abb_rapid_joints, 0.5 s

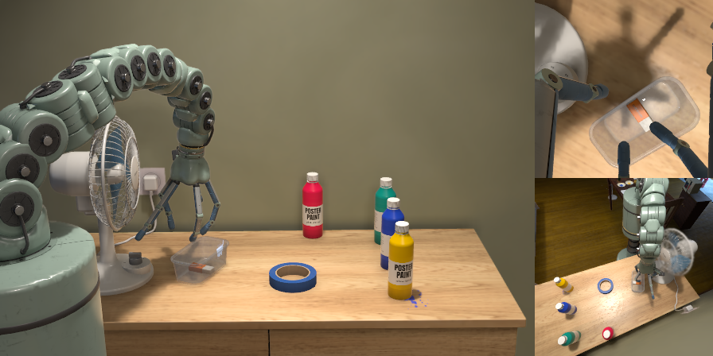R joints 67 23 -14 10 19 22 87, 459 -395 928, 10 10 -99, -70 -70 -14, 65, tips 0 -39 191, 134 -44 170, 23 31 191, -23 31 191, -136 -44 168. Torso joints 242. Camera -1261 -58 1654, 90 -29 -32, -31 -95 -2
MoveAbsJ [66.9,23.5,-14.4,10.3,19.0,22.1,87.4], vmax, fine, tool0;
g_MoveTo 65.1;
Set_thumb [0.0,-39.3,191.3];
Set_index [134.0,-43.5,169.6];
Set_middle [22.7,31.2,191.4];
Set_ring [-22.6,31.1,191.5];
Set_little [-135.7,-44.1,168.1];
Set_torso [241.7];

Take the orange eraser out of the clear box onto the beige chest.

MoveAbsJ [67.1,23.3,-14.5,10.3,19.3,22.2,87.4], vmax, fine, tool0;
g_MoveTo 65.0;
Set_thumb [0.0,-39.1,191.3];
Set_index [139.4,-45.7,164.2];
Set_middle [23.3,31.0,191.8];
Set_ring [-22.9,31.5,190.8];
Set_little [-139.6,-45.0,164.2];
Set_torso [218.6];
